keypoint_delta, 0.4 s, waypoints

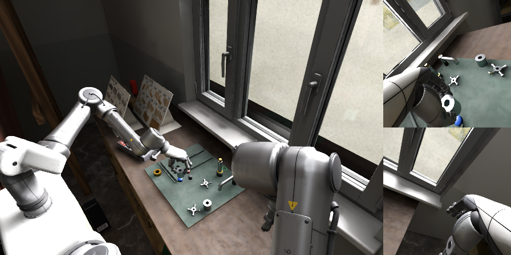R 194 467 307, -1 100 1, 96 0 27, 104, tips 9 -10 133, 25 112 135, 7 113 135, -11 113 131. L -99 811 794, 1 100 0, -100 1 -7, 30, tips 15 -26 134, 26 -72 135, 7 -73 135, -11 -47 60. Base. Camera 1690, -3 57 82, 100 5 0

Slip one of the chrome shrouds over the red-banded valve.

R500499501499501499499501499 L383479580515499493482500508t501490497i499506499m500505498r500501500 B500500500
